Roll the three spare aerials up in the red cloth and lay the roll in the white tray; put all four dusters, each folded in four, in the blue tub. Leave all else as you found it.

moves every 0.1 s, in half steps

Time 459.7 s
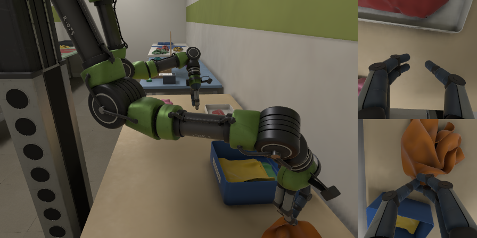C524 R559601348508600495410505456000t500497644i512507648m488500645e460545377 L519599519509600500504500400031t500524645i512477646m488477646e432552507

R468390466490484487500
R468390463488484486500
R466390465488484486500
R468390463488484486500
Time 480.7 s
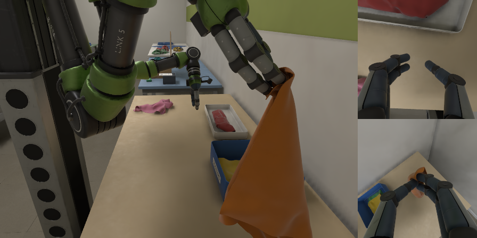C524 R525519328554577465446500416000t500493645i512506647m488504647e450546368 L519599519509600500504500400031t500524645i512477646m488477646e432552507

hold
hold
hold
hold
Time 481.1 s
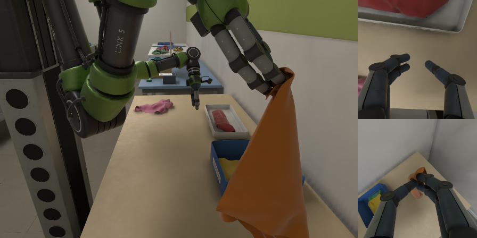C524 R525519328554577465446500416000t500493645i512506647m488504647e450546368 L519599519509600500504500400031t500524645i512477646m488477646e432552507

hold
hold
hold
hold
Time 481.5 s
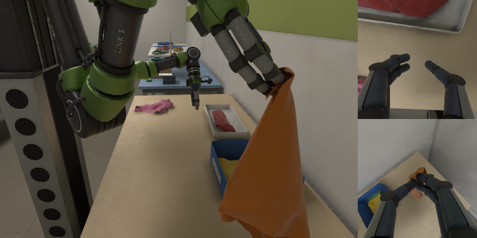C524 R525519328554577465446500416000t500493645i512506647m488504647e450546368 L519599519509600500504500400031t500524645i512477646m488477646e432552507

hold
hold
hold
hold
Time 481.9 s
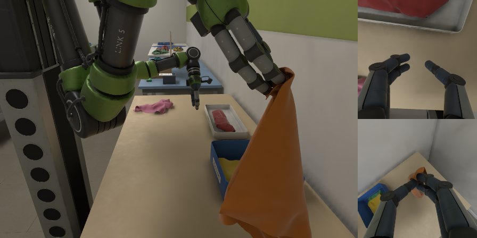C524 R525519328554577465446500416000t500493645i512506647m488504647e450546368 L519599519509600500504500400031t500524645i512477646m488477646e432552507

B500501500
B497507500
B493517500
B489529500
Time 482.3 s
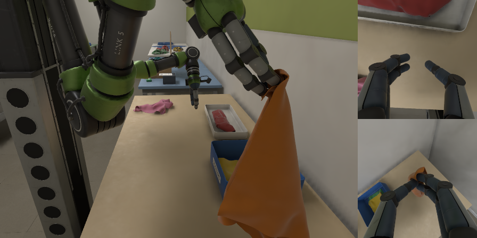C524 R524520331554577466446500416000t500493645i512506647m488504647e448546371 L517599523509600501504501400031t500524645i512477646m488477646e431552510

B485539500
B482547500
B480554500
B478558501
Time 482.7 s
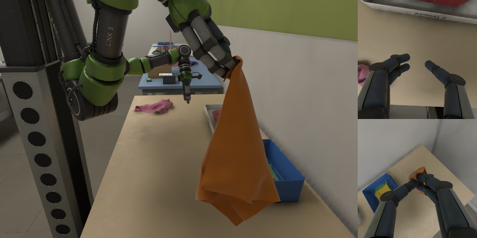C524 R514519354554577465446500416000t500493645i512506647m488504647e440546391 L507599545509600500504500400031t500524645i512477646m488477646e423552529

B477560501
B477560500
B477559500
B478555500
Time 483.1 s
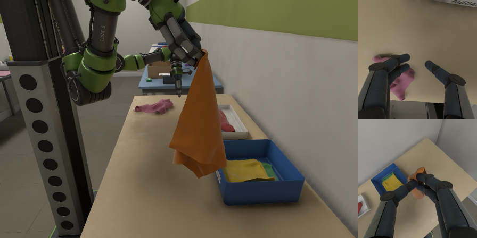C524 R503519379554577465446500416000t500493645i512506647m488504647e429546416 L496599571509600500504500400031t500524645i512477646m488477646e411552555

B481549501
B484542500
B487534500
B491523500
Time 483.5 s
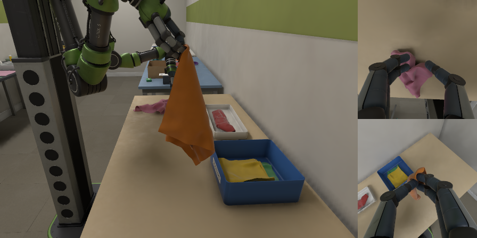C524 R496519397554577465446499416000t500493645i512506647m488504647e421546435 L489600588509600500504500400031t500524645i512477646m488477646e403552574

B496512501
hold
hold
hold
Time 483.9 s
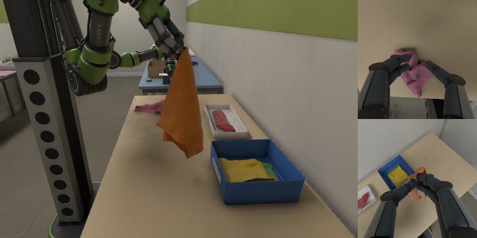C524 R496520398554577466447500415000t500493645i512506647m488504647e420546438 L489599589509600501504500400031t500524645i512477646m488477646e402552577

hold
hold
hold
hold
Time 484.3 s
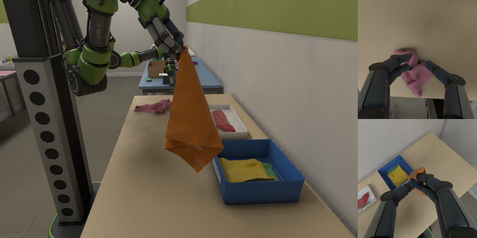C524 R496519398554577465447500415000t500493645i512506647m488504647e420546438 L488599590509600500504500400031t500524645i512477646m488477646e402552577

hold
hold
hold
hold
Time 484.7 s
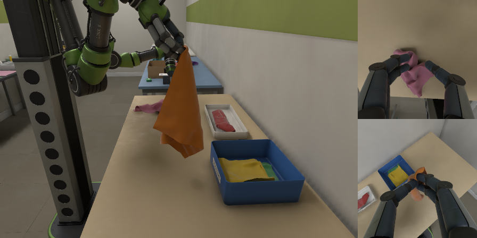C524 R496519398554577466447500415000t500493645i512506647m488504647e420546438 L488599589509600501504500400031t500524645i512477646m488477646e402552577

hold
hold
hold
hold
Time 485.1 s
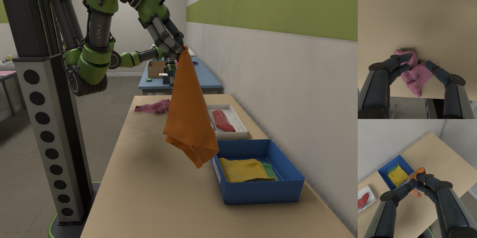C524 R496519398554577466447500415000t500493645i512506647m488504647e420546438 L488599590509600500504500400031t500524645i512477646m488477646e402552577

hold
hold
hold
hold
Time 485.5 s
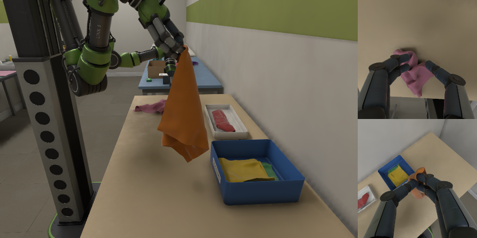C524 R496519398554577466447500415000t500493645i512506647m488504647e420546438 L488599589509600501504500400031t500524645i512477646m488477646e402552577

hold
hold
hold
hold
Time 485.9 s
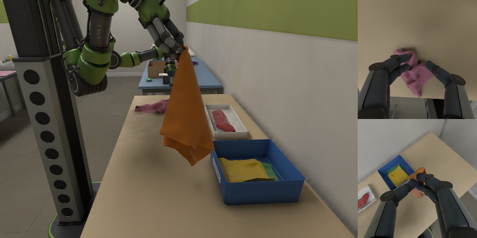C524 R496519398554577466447500415000t500493645i512506647m488504647e420546438 L488599589509600501504500400031t500524645i512477646m488477646e402552577

hold
hold
hold
hold
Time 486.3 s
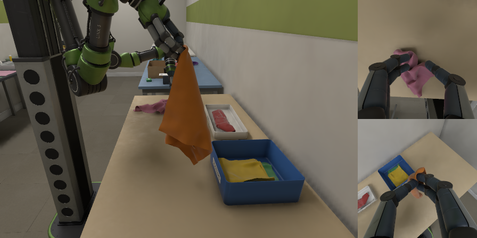C524 R496519398554577466447500415000t500493645i512506647m488504647e420546438 L488599590509600501504500400031t500524645i512477646m488477646e402552577

hold
hold
hold
hold
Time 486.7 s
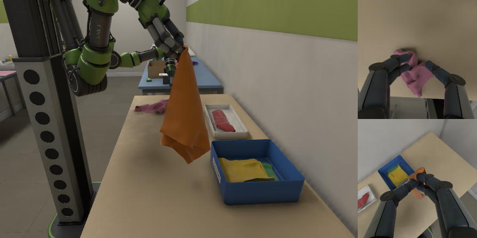C524 R496519398554577466447500415000t500493645i512506647m488504647e420546438 L488599590509600501504500400031t500524645i512477646m488477646e402552577

hold
hold
hold
hold
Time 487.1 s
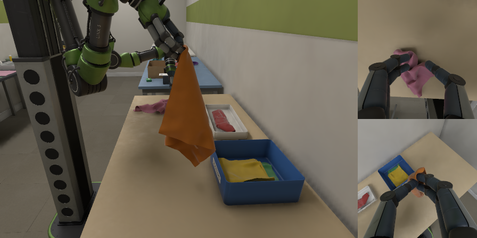C524 R496519398554577466447500415000t500493645i512506647m488504647e420546438 L488599590509600501504500400031t500524645i512477646m488477646e402552577

hold
hold
hold
hold
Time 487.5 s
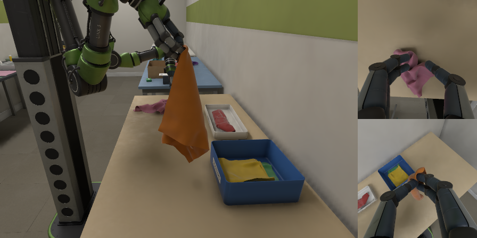C524 R496519398554577466447500415000t500493645i512506647m488504647e420546438 L488599590509600501504500400031t500524645i512477646m488477646e402552577

hold
hold
hold
hold
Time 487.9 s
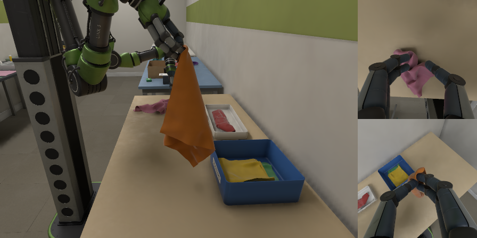C524 R496519398554577466447500415000t500493645i512506647m488504647e420546438 L488599590509600501504500400031t500524645i512477646m488477646e402552577

hold
hold
hold
hold
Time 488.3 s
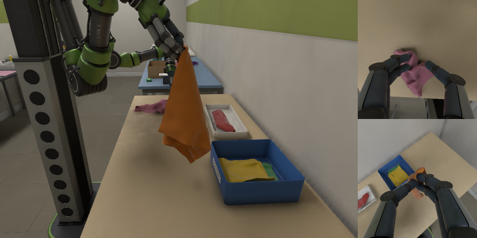C524 R496519398554577466447500415000t500493645i512506647m488504647e420546438 L488599590509600501504500400031t500524645i512477646m488477646e402552577

hold
hold
hold
hold
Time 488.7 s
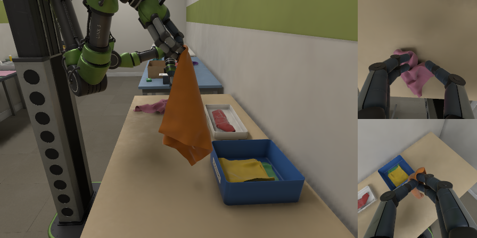C524 R496519398554577466447500415000t500493645i512506647m488504647e420546438 L488599590509600501504500400031t500524645i512477646m488477646e402552577

hold
hold
hold
hold
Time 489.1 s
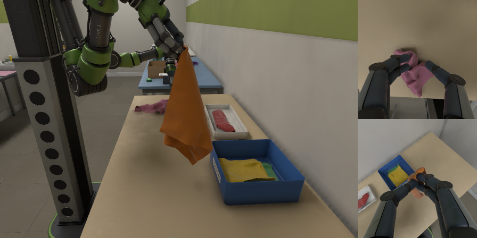C524 R496519398554577466447500415000t500493645i512506647m488504647e420546438 L488599590509600501504500400031t500524645i512477646m488477646e402552577

hold
R500498510501498498500 L498496499500500497500t500506500i500494500m500493500
R503500520501496498500 L496494495498502496500t500515500i500485500m500485500
R506500535504494498500 L494490491498504493500
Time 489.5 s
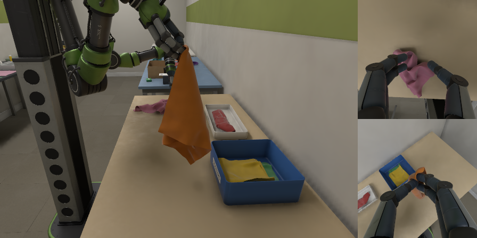C524 R496520400555577467448500415000t500493645i512506647m488504647e420546438 L488599589510599500504500400047t500533645i512469647m488469647e402552577

R509500547506490495500 L494488488499504492500
R513500560509488494500 L494484485498506489500
R517500570510484493500 L493482480497508488500
R519502582512482494500 L492478477496508485500
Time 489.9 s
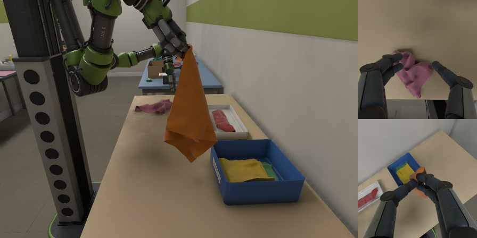C524 R499520410559576474454506411000t500493645i512506647m488504647e419547441 L488596586516599498500498400060t500539645i512462646m488463646e399552575

R521502588513480492500 L492476474495510484500
R522502594513480492500 L492476474494510481500
R521502596512480491500 L492476474494510481500
R521500596510480493500 L490476473494510481500
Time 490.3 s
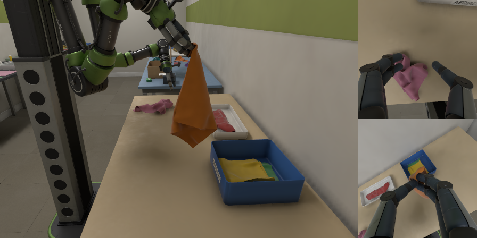C524 R503520425565575486464514408000t500493645i512506647m488504647e418549446 L487592582526596495494496400060t500539645i512462646m488463646e394553573

R518500596509482494500 L490474473496510482500
R517500598508482496500 L490474473496510482500
R515498596507482498500 L490476473496510482500
R514498598506484499500 L492476474496510482500
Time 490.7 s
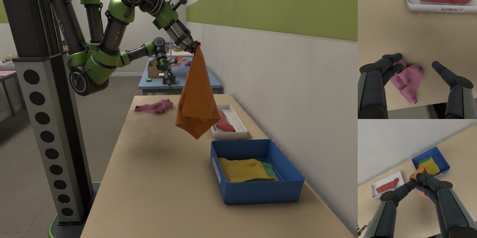C524 R506520441567574496474518405000t500493645i512506647m488504647e417550451 L486588577535593491488495401060t500539645i512462646m488463646e389553572

R512498597504484501500 L490476473494510481500
R511500598503484500500 L492476471494510481500
R512498597503482500500 L490478467494510481500
R512498597504482498500 L491480466496510482500
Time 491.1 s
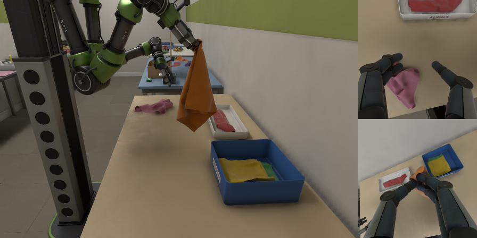C524 R509520457567575503483520403000t500493645i512506647m488504647e418550455 L485585572544588486482494402060t500539645i512462646m488463646e384552570

R512498597506484499500 L489482462495510484500
R512500597504484501500 L490484460495510484500
R511498598504484501500 L490486457494510481500
R511498598504484501500 L490488457494510481500
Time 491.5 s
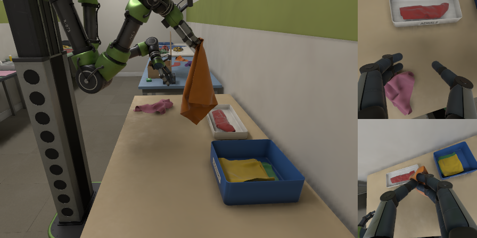C524 R511520474566575511491522403000t500493645i512506647m488504647e419550458 L484582565552583481476493403060t500539645i512462646m488463646e378552569

R505498599504486501500 L489486454494510481500
R501498598504486501500 L489486454496510482500
R497498598503488502500 L489486454496510482500
R495498599505488504500 L488486456494510481500
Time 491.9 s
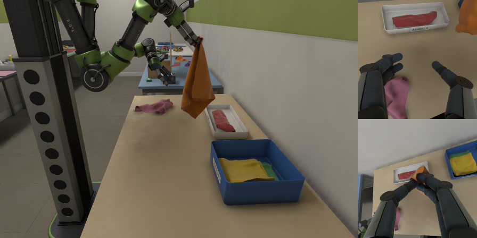C524 R512520490564575517498524403000t500493645i512506647m488504647e421549462 L483580558559577476470494405060t500539645i512462646m488463646e372551568

R494498598505490504500 L490486457493510482500
R494498591505490504500 L490488460495510484500
R494498581505492504500 L490490463495508486500
R495500569503492502500 L491492468497508488500
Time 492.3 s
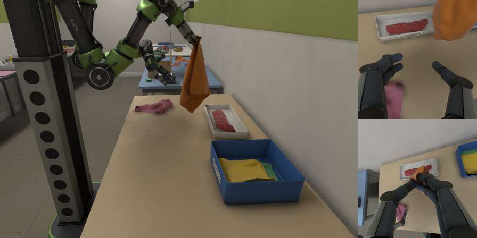C524 R511520505561576522502526403000t500493645i512506647m488504647e423549466 L481578551564571471464494407060t500539645i512462646m488463646e368550568

R494498558503494502500 L493492472497506488500
R495498546 L496492479
R496498532 L495494484498504493500
R496498519502498501500
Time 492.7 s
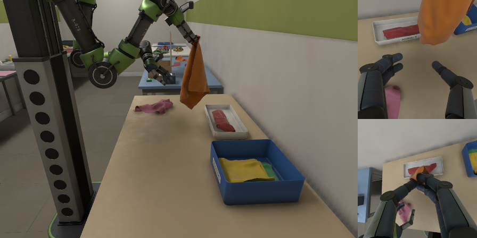C524 R511520512560577524504527404000t500493645i512506647m488504647e424548469 L481577547567567468462495408060t500539645i512462646m488463646e365549569

hold
R498498503
hold
hold
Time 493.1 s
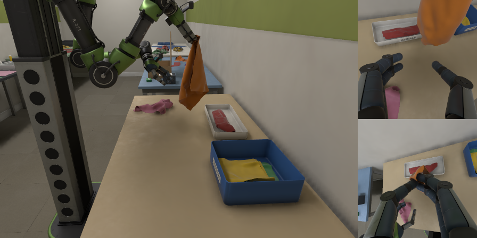C524 R511520513559577525505527404000t500493645i512506647m488504647e425548469 L481577547567567468461495408060t500539645i512462646m488463646e365549569

hold
hold
hold
hold
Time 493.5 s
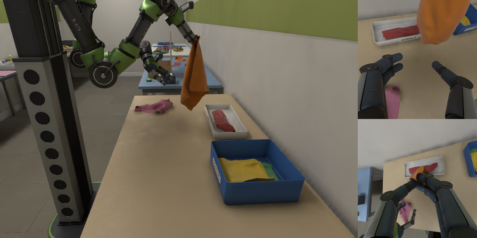C524 R511520513559577525505527404000t500493645i512506647m488504647e425548469 L481577547567567468461495408060t500539645i512462646m488463646e365549569

hold
hold
hold
hold
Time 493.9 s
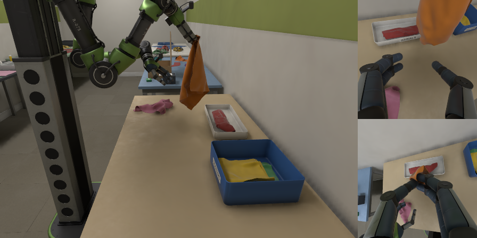C524 R511520513559577525505527404000t500493645i512506647m488504647e425548469 L481577547567567468461495408060t500539645i512462646m488463646e365549569

hold
hold
hold
hold
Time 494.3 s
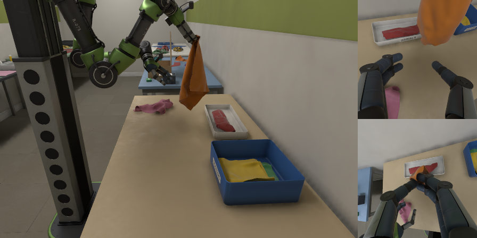C524 R511520513559577525505527404000t500493645i512506647m488504647e425548469 L481577547567567468461495408060t500539645i512462646m488463646e365549569

hold
hold
hold
hold
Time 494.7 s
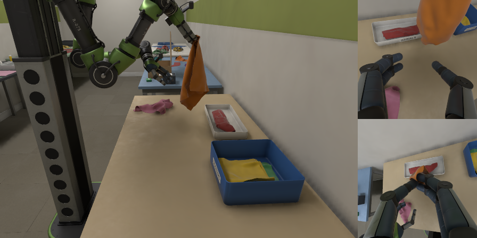C524 R511520513559577525505527404000t500493645i512506647m488504647e425548469 L481577547567567468461495408060t500539645i512462646m488463646e365549569

hold
hold
hold
hold
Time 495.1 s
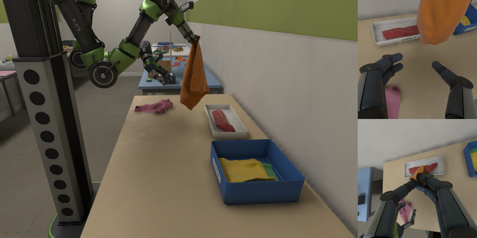C524 R511520513559577525505527404000t500493645i512506647m488504647e425548469 L481577547567567468461495408060t500539645i512462646m488463646e365549569

hold
hold
hold
hold
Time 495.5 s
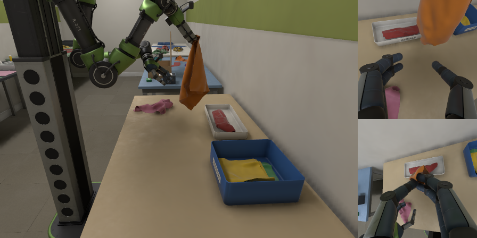C524 R511520513559577525505527404000t500493645i512506647m488504647e425548469 L481577547567567468461495408060t500539645i512462646m488463646e365549569

hold
hold
hold
hold
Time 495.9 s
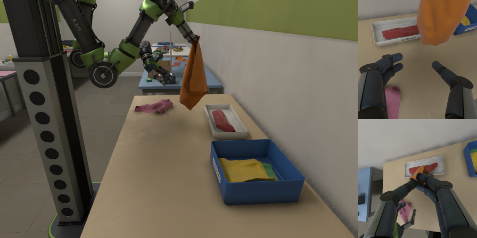C524 R511520513559577525505527404000t500493645i512506647m488504647e425548469 L481577547567567468461495408060t500539645i512462646m488463646e365549569

hold
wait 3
R499500502500502500500 L499498494500498500500t500493500i500507500m500505500
R499500504500504500500 L502498491500496500500t500490500i500510500
R501498508500506500500 L502496484501492498500t500495500i500505500
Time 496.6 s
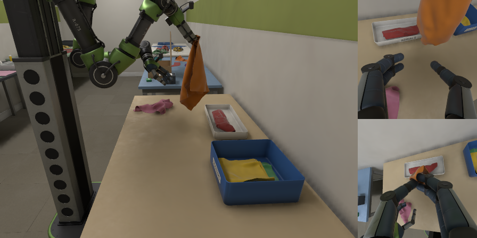C524 R511520513559577524504527404000t500493645i512506647m488504647e424548469 L481577547567567468462495408051t500534645i512467646m488465646e365549569

R504498511500508500500 L503496480501488498500t500495500i500505500m500505500
R506498515501512498500 L505494474501484498500i500503500m500505500
R507498518501514498500 L506494469500482497500
R509498522500516500500 L506492465501480496500t500494499i500505499m500504499
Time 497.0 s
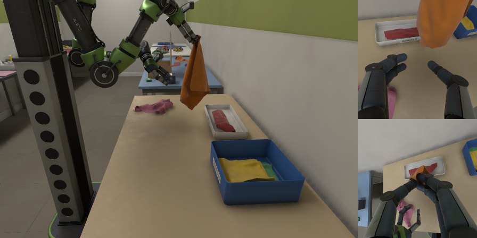C524 R513520516561577521498527404000t500493645i512506647m488504647e424548471 L482576543570567474469495405042t500530645i512471647m488470646e363548572

R509498524500516500500 L508492463501478496500t500499500i500501500m500502500
R511498526500518500500 L510492460501476496500
R511500526498518499500 L511492458501476496500
R511500526498520499500 L513492457502476497500
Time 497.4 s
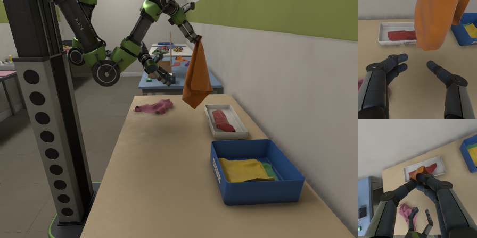C524 R515521520562577514489527404000t500493645i512506647m488504647e425547474 L484575537574565484482497402039t500528645i512473646m488472646e361548578

R511498526501518498500 L514492455502476497500t500501500
R511498526501518498500 L515492454501476498500
R511498526501518498500 L519492452501478498500
R512498524500518500500 L520494450501478498500
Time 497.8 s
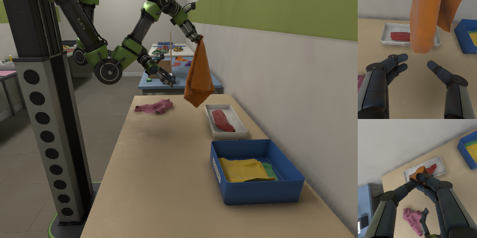C524 R517521524564577508479527406000t500493645i512506647m488504647e426547477 L487574530576565496496498400040t500529645i512473646m488472646e366549583

R512498524500518500500 L523494450501478498500
R510498523500518500500 L521494453501478498500
R507498520501516498500 L518494456501480498500
R504498518501514498500 L515496464500482500500
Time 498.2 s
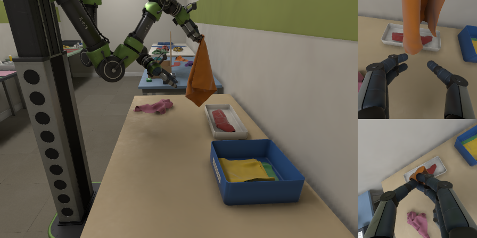C524 R519521528564577501469527409000t500493645i512506647m488504647e427545481 L491574523576564506508499400040t500529645i512473646m488472646e375551583

R505498514500510500500 L510496470500486500500
R504498511500508500500 L508496476500490500500
R502498507500506500500 L506496482501492498500
hold
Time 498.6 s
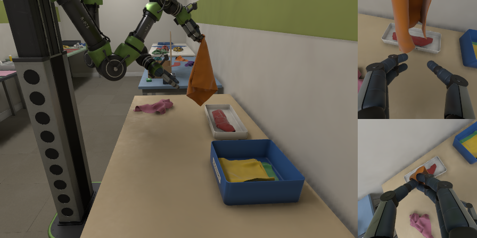C524 R520520530564577498464527411000t500493645i512506647m488504647e428545483 L493573518576564511515499401040t500529645i512473646m488472646e380552581

R499498502
hold
R497498500
hold
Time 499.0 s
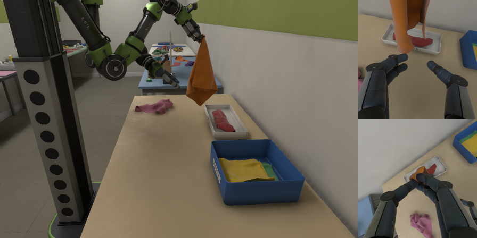C524 R520520530564577497464527411000t500493645i512506647m488504647e428545483 L493573518576564512516500401040t500529645i512473646m488472646e381552581

hold
hold
hold
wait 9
L504498498
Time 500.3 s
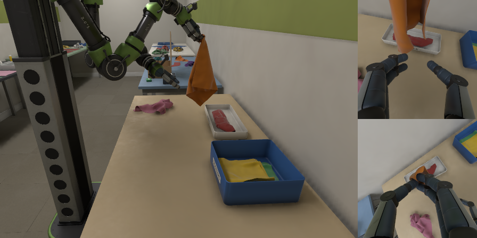C524 R520520530564577497464527411000t500493645i512506647m488504647e428545483 L493573518576564512516500401040t500529645i512473646m488472646e381552581

L510498497
L517496498500498500500
L525496496
L532494497500496500500
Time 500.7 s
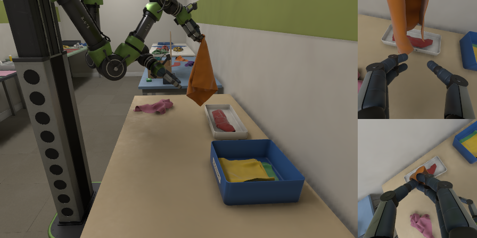C524 R520520530564577497464527411000t500493645i512506647m488504647e428545483 L496573518576564513517500401040t500529645i512473646m488472646e383552579

L540494497
L545492497500496500500
L550490497500496500500
L553492500500496500500
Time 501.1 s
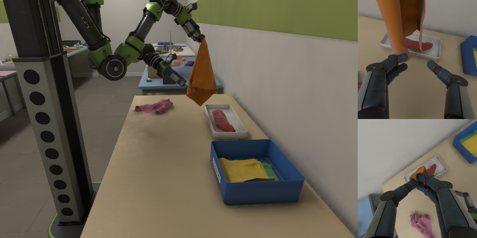C524 R520520530564577497464527411000t500493645i512506647m488504647e428545483 L503572517575564514519500402040t500529645i512473646m488472646e388553575

L553492503
L551494506500498500500
L545494507500498500500
L537496508
